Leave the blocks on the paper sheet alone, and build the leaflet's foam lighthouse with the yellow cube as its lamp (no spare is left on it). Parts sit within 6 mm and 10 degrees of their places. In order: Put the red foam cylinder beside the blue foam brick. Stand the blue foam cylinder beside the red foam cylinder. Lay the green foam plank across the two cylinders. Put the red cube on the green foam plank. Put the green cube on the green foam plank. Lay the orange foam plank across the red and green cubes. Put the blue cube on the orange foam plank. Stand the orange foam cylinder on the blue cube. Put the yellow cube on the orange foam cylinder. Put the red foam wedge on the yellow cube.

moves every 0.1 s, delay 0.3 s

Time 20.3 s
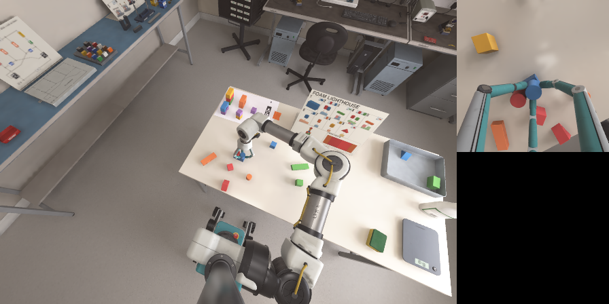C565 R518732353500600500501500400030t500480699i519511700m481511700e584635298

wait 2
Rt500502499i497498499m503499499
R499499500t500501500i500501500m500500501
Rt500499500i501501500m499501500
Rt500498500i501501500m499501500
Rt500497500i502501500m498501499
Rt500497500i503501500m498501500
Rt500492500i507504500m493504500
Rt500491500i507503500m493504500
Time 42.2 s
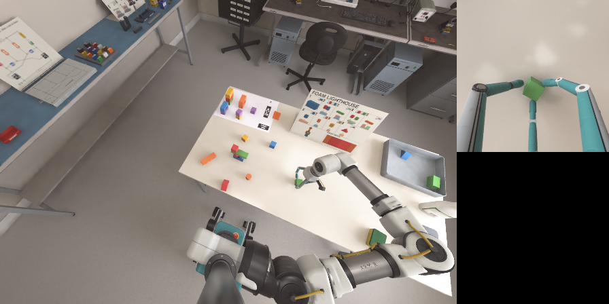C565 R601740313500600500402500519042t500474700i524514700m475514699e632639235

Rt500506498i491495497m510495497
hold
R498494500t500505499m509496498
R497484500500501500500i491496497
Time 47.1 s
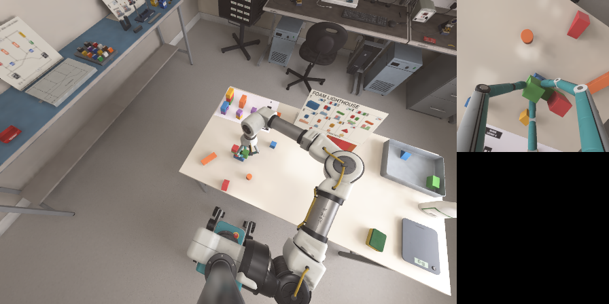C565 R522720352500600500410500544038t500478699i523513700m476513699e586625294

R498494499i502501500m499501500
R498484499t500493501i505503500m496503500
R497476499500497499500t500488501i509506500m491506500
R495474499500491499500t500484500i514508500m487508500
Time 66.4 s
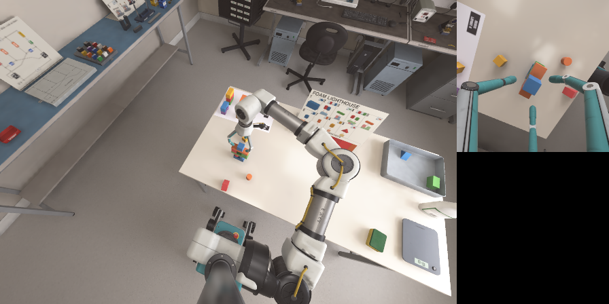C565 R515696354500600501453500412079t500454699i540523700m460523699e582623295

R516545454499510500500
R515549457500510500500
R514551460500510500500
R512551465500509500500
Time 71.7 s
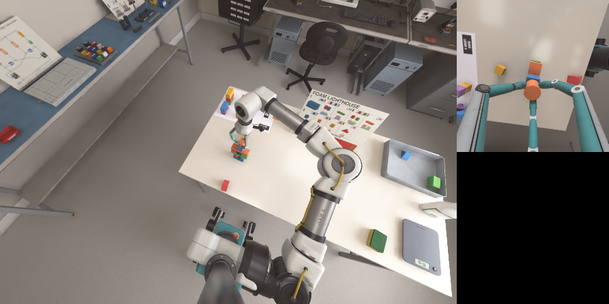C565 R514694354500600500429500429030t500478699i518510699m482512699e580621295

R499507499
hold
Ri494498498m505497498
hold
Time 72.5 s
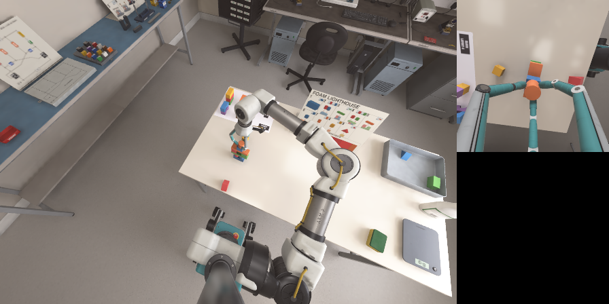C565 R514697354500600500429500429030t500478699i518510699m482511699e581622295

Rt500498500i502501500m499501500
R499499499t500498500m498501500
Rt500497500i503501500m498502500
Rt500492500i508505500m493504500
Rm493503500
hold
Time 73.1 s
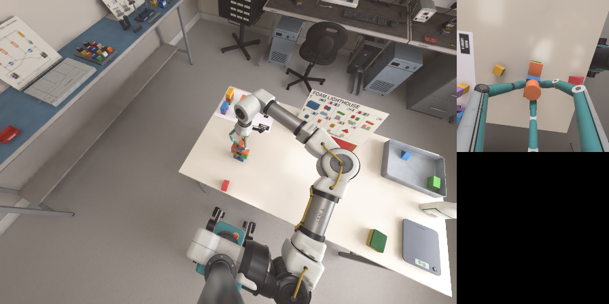C565 R514698355500600500429500429034t500476699i520511700m480512699e580622295

R498497500i502501500
R498488500t500494500i506503500m494503500
R500478500t500488500i510506500m490506500
R510469505t500484500i514508500m486508500
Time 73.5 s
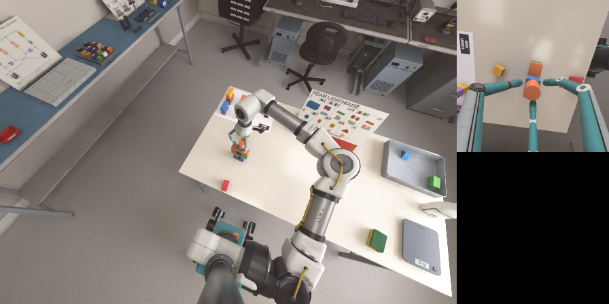C565 R514697354500600500429500429050t500468699i527516700m473516699e581622295

R522469512t500488500i511506500m489507500
R535483523i507504500m493504500e507497495
R542502533
R538522543
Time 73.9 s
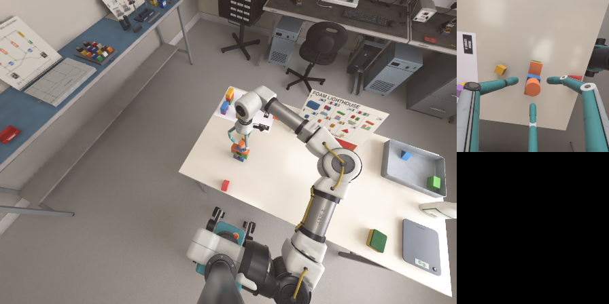C565 R514692355500600500429500429073t500456699i537521700m463521699e580620295

R527535550
R510544552
R497550550
R488556544
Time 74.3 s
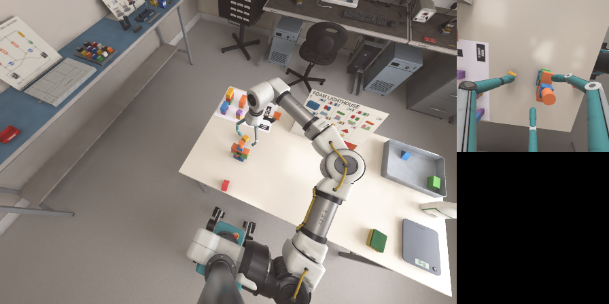C565 R526690364499600500429499429087t500450699i544525700m457525699e582621295

R485560537
R486561527
R489558518
R493549510
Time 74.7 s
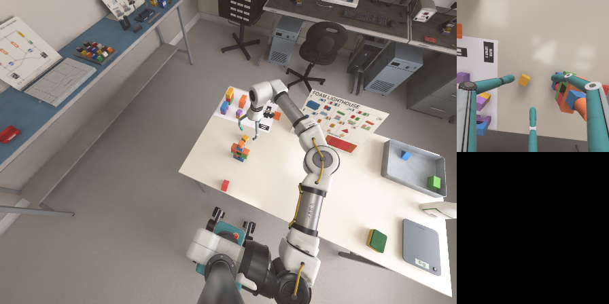C565 R528706380499600499429498429087t500450699i544525700m457525699e571633302

R496538505
R498523502
hold
R499503499
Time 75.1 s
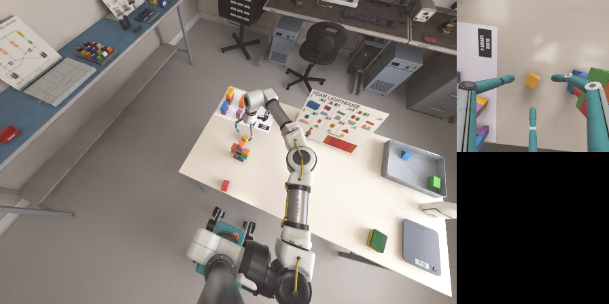C565 R525725388500600499429499429087t500450699i544525700m457525699e563645307

hold
hold
hold
R499508499t500506500i495497500m505497500
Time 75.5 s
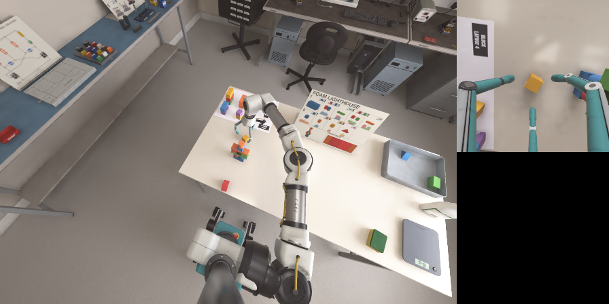C565 R525731388500600500429500429087t500450699i544525700m457525699e562648307

R499517499500501499500t500511500i490494500m510494500
R499525499t500512500i490494500m510494500
R499525499t500512500i490494500m510494500
R499519499t500511500i489494500m510494500
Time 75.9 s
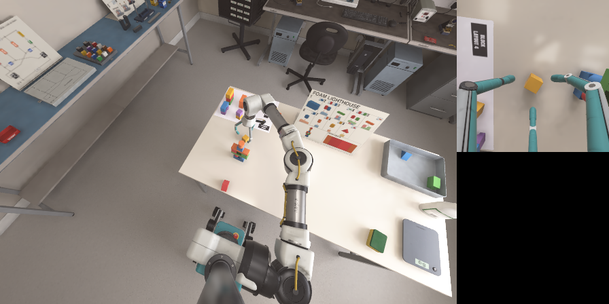C565 R525732388500600500429500429082t500453699i541524700m459524699e562648307

R499513499t500511500i489494500m510494500
Rt500511500i489494500m511494500
R499503499t500501500i498499499m502499499
Rt500504499i494496498m506497498
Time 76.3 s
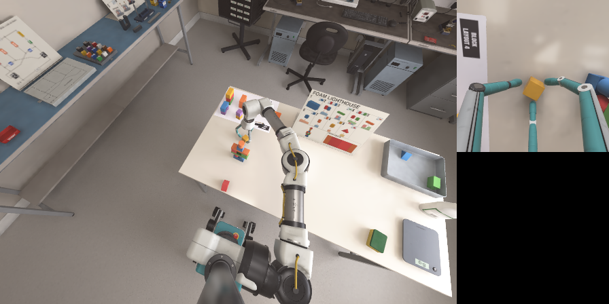C565 R525739388500600500429500430050t500469699i527516700m472516700e561653308

Rt500504498i492495497m508496497
Ri491495498m509495498
Rt500504499
R499494499i491497498
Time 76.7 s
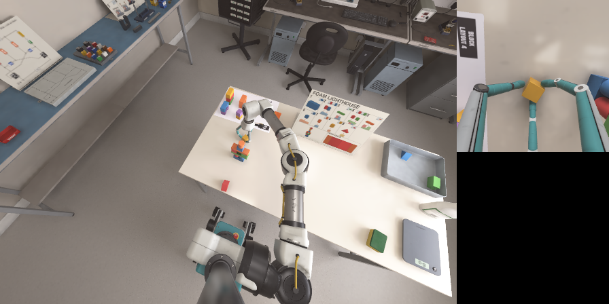C565 R525741388500600500429500430037t500476699i522512699m477512699e561654308

R499485499
R498471499500498500500
R498457498500496500500t500503500m509497498
R498446496500494500500
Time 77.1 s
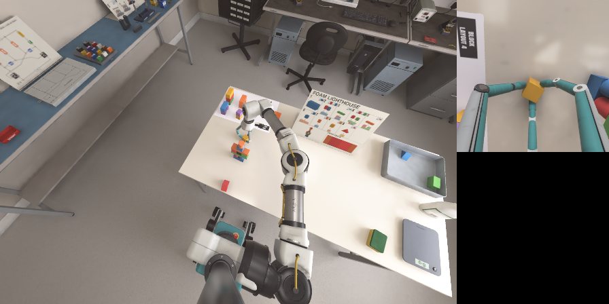C565 R525740388500600500429500430035t500478698i522511699m478511699e561654308

R498438495500493500500
R497434492500492500500
R496432489500492500500
R494433485500492500500
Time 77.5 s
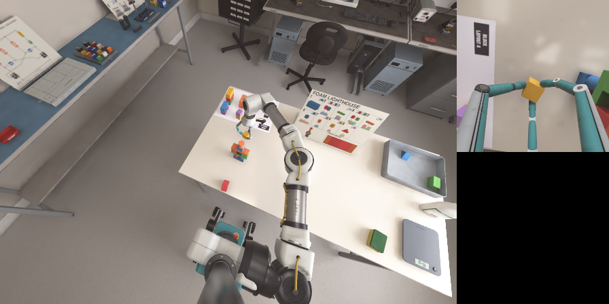C565 R525727388500600500432500427035t500478699i522511699m478511699e562647307

R492434480500492500500
R490437473499492500500
R487442465499492500500m509498498e513463486
R485450457499492500500
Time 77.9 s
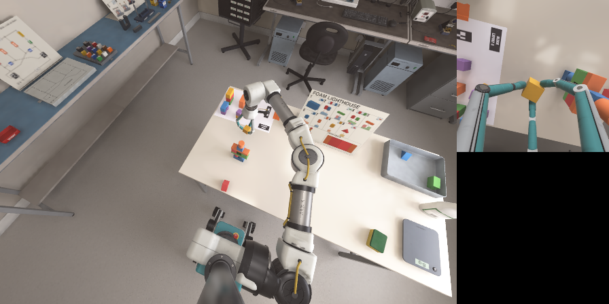C565 R524706385500600501439500421035t500478699i522511699m478511699e565636305

R483459449499492500500
R481470445499492500500m509497498
R481480445499492500500
R483492454499493500500
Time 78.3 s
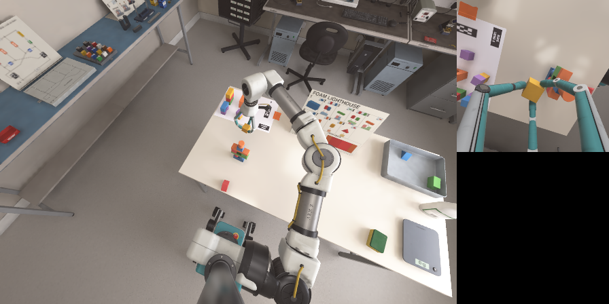C565 R520688374500600501446500416035t500478699i522511699m478512699e569623300

R488504468499495500500
R493510481
R496509491
hold
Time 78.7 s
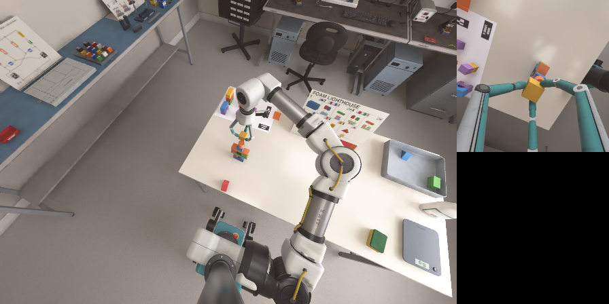C565 R515682358500600501453501412035t500478699i522511699m478512699e576616295

hold
hold
hold
hold
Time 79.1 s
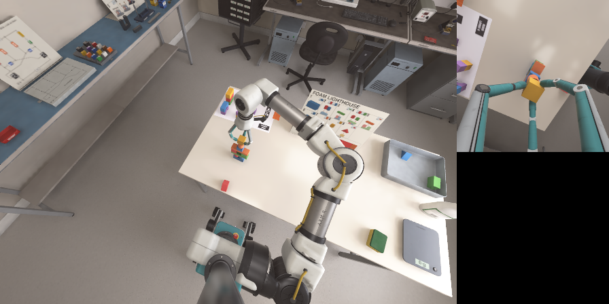C565 R513685355500600500455500411035t500478699i522511699m478512699e578617294

R499501499
R499504500i491498498
R499506500
R499507500
R499507499
R499506499i491497498
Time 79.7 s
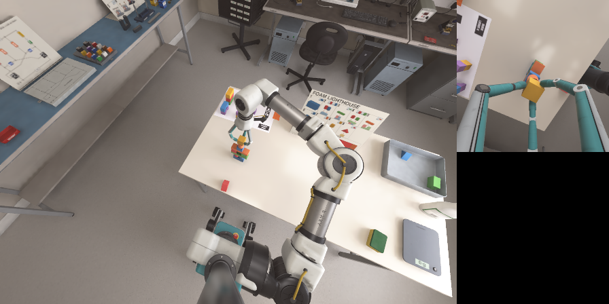C565 R514686355500600500455500411035t500478699i522511699m478512699e579617294

hold
hold
hold
Rt500502499i492498498m508498498
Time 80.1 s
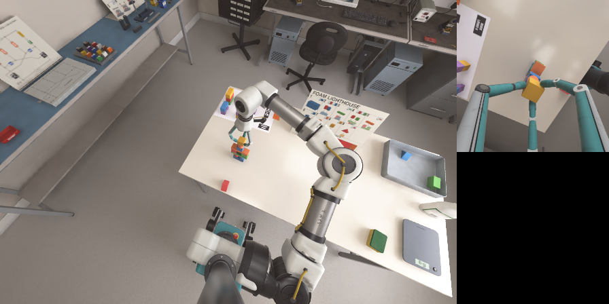C565 R514688355500600500455500411035t500478699i522511699m478512699e579618294

Rt500501499i497499499m503499499
Rt500499500i501500500m499500500
Ri501501500m499501500
Rt500498500i501501500m499501500
Rt500497500i502501500m498501500
R498498499t500494500i504502500m496502500
Rt500491501i506504500m494504500
Rm496503500
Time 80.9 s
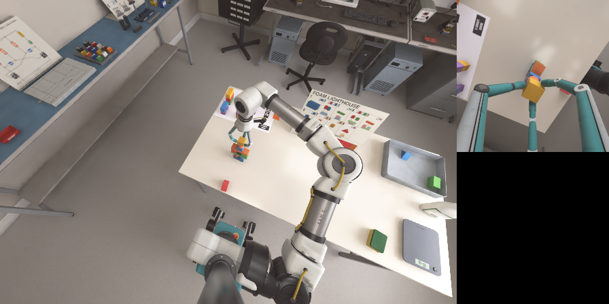C565 R514688355500600500455500411039t500476698i523512699m476513699e579619294

Rt500495501
Ri501501500
hold
hold
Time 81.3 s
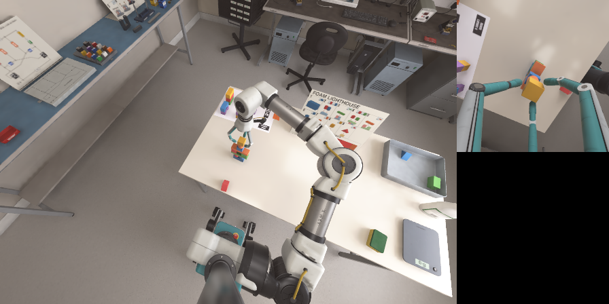C565 R514688354500600500455500411054t500467699i529516699m471516699e579618294

R498489499t500494500i505503501m495503501
R497478498t500489500i510506501m490506501
R494466491t500485500i513508500m486508500
R489462481501499500500m490506500
R482471466501497500500
R475486452500497500500
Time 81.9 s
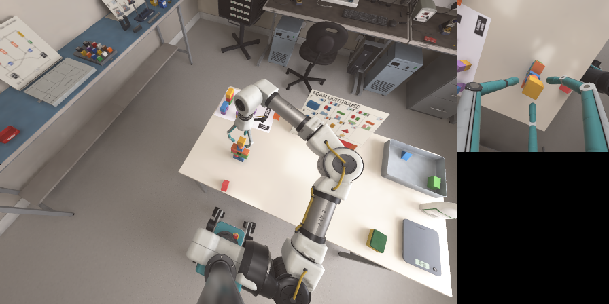C565 R513684354500600500455500411071t500458700i537521700m464520700e578617294

R471502444499496500500
R469513441499496500500
R470523443
R471532446500497500500e501502501
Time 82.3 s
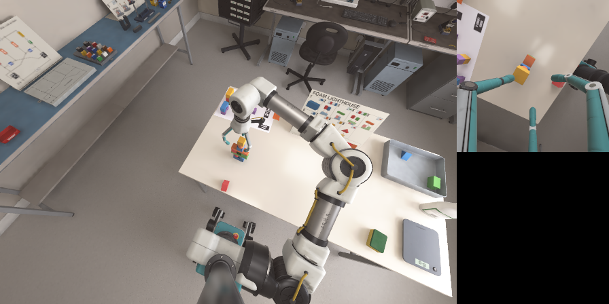C565 R508676344500600501457501410087t500450700i543525699m456525700e579612291

R475542452500497500500
R478551459499496500500
R482558467499496500500
R486563474499496500500
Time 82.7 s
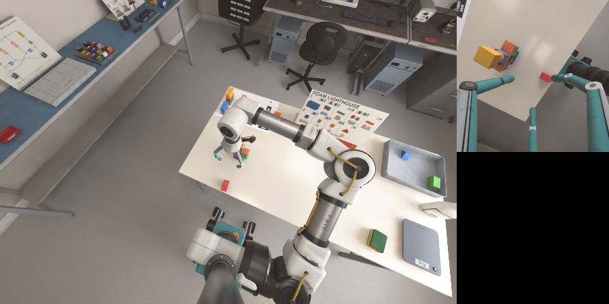C565 R499684326500600501460501408087t500450700i544525699m456525700e580611291

R489565480500496500500
R492566485500496501500
R494563490
R496557493500497501500
